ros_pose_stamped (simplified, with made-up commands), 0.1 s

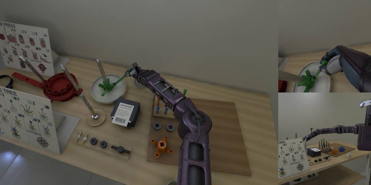R 715 -324 143, 57 66 -49, 61 -74 -29, 5, tips 13 29 104, 20 44 105, 6 47 106, -8 36 48, -18 35 43. Base. Camera 198 -163 747, 52 -22 -83, -46 -89 -5
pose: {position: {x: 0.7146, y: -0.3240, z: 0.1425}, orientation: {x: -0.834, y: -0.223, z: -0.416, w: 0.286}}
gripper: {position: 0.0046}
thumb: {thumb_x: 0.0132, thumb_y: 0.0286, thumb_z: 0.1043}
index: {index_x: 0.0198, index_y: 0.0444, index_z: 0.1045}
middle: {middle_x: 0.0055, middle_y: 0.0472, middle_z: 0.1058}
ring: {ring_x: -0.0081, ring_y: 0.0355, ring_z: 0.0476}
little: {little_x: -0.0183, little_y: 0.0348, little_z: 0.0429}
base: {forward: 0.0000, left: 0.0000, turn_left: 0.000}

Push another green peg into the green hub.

pose: {position: {x: 0.7150, y: -0.3230, z: 0.1419}, orientation: {x: -0.834, y: -0.223, z: -0.417, w: 0.285}}
gripper: {position: 0.0000}
thumb: {thumb_x: 0.0115, thumb_y: 0.0368, thumb_z: 0.1017}
index: {index_x: 0.0195, index_y: 0.0428, index_z: 0.1044}
middle: {middle_x: 0.0049, middle_y: 0.0393, middle_z: 0.1020}
ring: {ring_x: -0.0083, ring_y: 0.0348, ring_z: 0.0484}
little: {little_x: -0.0181, little_y: 0.0349, little_z: 0.0428}
base: {forward: 0.0000, left: -0.0002, turn_left: 0.000}
